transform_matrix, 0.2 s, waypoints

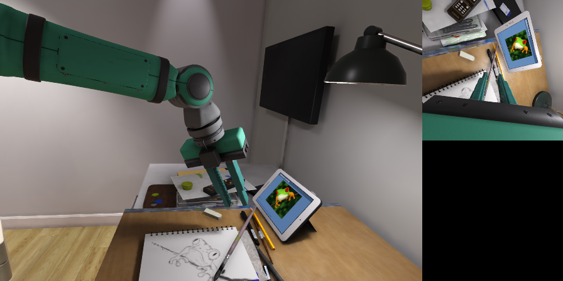R 632 629 102, 17 39 -90, 85 41 34, 30. Camera 907 259 366, -67 69 -27, 70 71 5
matrix: -0.499 0.849 0.173 0.632 0.826 0.405 0.391 0.629 0.262 0.338 -0.904 0.102; gripper: 0.030

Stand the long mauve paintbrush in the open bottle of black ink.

matrix: -0.404 0.912 0.067 0.646 0.850 0.348 0.395 0.633 0.337 0.217 -0.916 0.078
